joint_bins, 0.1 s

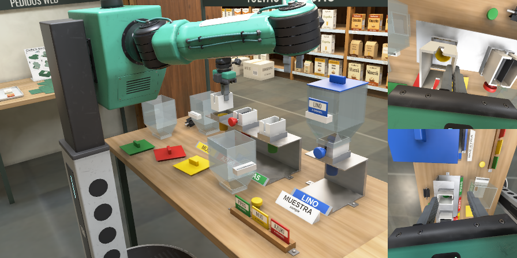R joints 105 69 -94 115 99 -96 -55, 500 -362 439, 0 0 -100, -98 -21 0, 60. L joints 71 28 -84 104 73 -91 -105, 534 64 239, 0 0 -100, 0 -100 0, 3. Torso joints 743. Base. Camera -396 -1209 710, 48 80 -36, 84 -53 -8

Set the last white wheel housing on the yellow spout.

128 128 128 128 128 128 128 140 126 128 127 127 126 130 127 0 128 128 128 128
